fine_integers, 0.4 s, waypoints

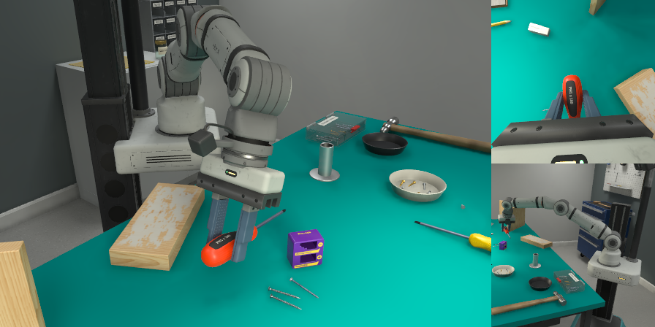R 134 -779 94, -23 -26 -94, -73 69 0, 35. Camera 100 -1285 457, 11 90 -42, 99 -12 0
13389,-77852,9398,11135,-25814,2050,3453

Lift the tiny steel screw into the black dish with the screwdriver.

15230,-72563,10135,5205,-27498,910,2890
